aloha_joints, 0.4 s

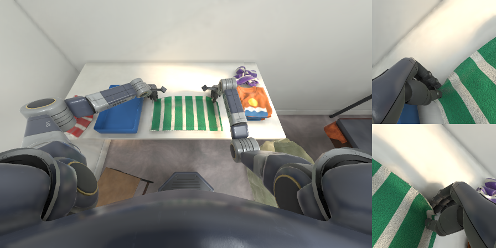R joints 5 35 -13 61 4 -63 7, 628 -181 17, -9 0 -100, 100 0 -9, 20, tips 15 29 125, 21 65 126, 4 63 126, -12 66 122, -28 68 110. L joints 39 71 -106 72 43 -44 57, 615 195 41, 0 0 -100, -100 0 0, 1, tips 15 -38 126, 22 -53 127, 4 -53 127, -13 -47 122, -28 -49 109. Torso joints 624. Base. Head 0 62. Camera 99 0 665, 47 0 -88, 0 -100 0
[0.675, 1.232, -1.846, 1.259, 0.745, -0.772, 1.000, 0.01, 0.015, -0.038, 0.126, 0.022, -0.053, 0.127, 0.004, -0.053, 0.127, -0.013, -0.047, 0.122, -0.028, -0.049, 0.109, 0.091, 0.607, -0.219, 1.070, 0.062, -1.107, 0.114, 0.21, 0.015, 0.029, 0.125, 0.021, 0.065, 0.126, 0.004, 0.063, 0.126, -0.012, 0.066, 0.122, -0.028, 0.068, 0.110, 0.624, 0.000, 0.000, 0.000, -0.001, 1.081]

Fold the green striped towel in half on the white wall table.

[0.675, 1.232, -1.846, 1.259, 0.745, -0.772, 1.000, 0.00, 0.017, -0.060, 0.118, 0.020, -0.041, 0.122, 0.005, -0.044, 0.123, -0.013, -0.047, 0.122, -0.028, -0.050, 0.109, 0.093, 0.591, -0.220, 1.095, 0.058, -1.114, 0.115, 0.03, 0.015, 0.038, 0.124, 0.021, 0.054, 0.125, 0.004, 0.054, 0.125, -0.012, 0.057, 0.122, -0.028, 0.059, 0.110, 0.624, 0.000, 0.000, 0.000, -0.001, 1.081]
